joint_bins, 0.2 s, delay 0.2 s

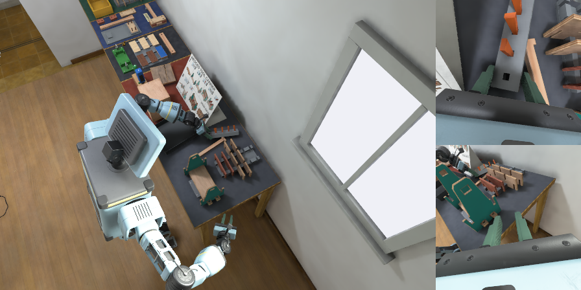R joints -4 106 -21 114 25 26 -131, 421 -372 192, 57 67 -47, 77 -64 1, 27. L joints 84 41 -97 76 -102 27 24, 620 218 32, 49 -38 -78, -33 -91 24, 54. Torso joints 486. Base. Camera 165 -735 1791, 23 43 -87, 88 -48 0

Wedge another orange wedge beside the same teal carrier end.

128 128 128 128 128 128 128 62 127 128 131 133 99 137 159 103 128 128 128 128
